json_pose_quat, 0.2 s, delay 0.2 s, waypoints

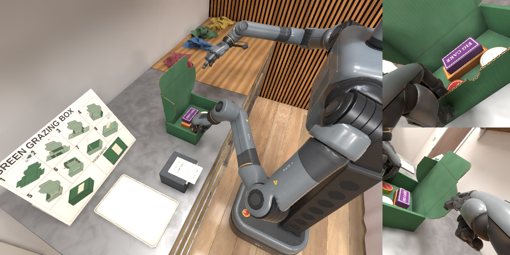R 590 -246 974, 20 32 -93, 47 80 38, 0, tips 40 87 97, 30 117 118, 6 40 72, -13 37 74. L 493 94 848, 0 1 -100, -100 2 0, 0, tips 17 -40 123, 24 -53 124, 6 -53 124, -14 -42 56. Base. Camera 259 657 1555, 30 -59 -75, -89 -45 -1
{"right": {"position": [0.590, -0.246, 0.974], "rotation": [0.056, 0.257, 0.947, 0.185], "gripper": 0.000, "thumb": [0.040, 0.087, 0.097], "index": [0.030, 0.117, 0.118], "middle": [0.006, 0.040, 0.072], "ring": [-0.013, 0.037, 0.074]}, "left": {"position": [0.493, 0.094, 0.848], "rotation": [0.005, -0.699, 0.715, 0.003], "gripper": 0.000, "thumb": [0.017, -0.040, 0.123], "index": [0.024, -0.053, 0.124], "middle": [0.006, -0.053, 0.124], "ring": [-0.014, -0.042, 0.056]}, "base": [0.000, 0.000, 0.000]}

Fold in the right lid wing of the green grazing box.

{"right": {"position": [0.597, -0.248, 0.964], "rotation": [0.055, 0.257, 0.947, 0.185], "thumb": [0.035, 0.079, 0.095], "index": [0.029, 0.110, 0.121], "middle": [0.006, 0.040, 0.065], "ring": [-0.013, 0.038, 0.059]}, "left": {"position": [0.492, 0.095, 0.839], "rotation": [0.001, -0.703, 0.711, 0.004], "thumb": [0.025, -0.070, 0.107], "index": [0.023, -0.041, 0.119], "middle": [0.006, -0.039, 0.117], "ring": [-0.013, -0.042, 0.056]}}
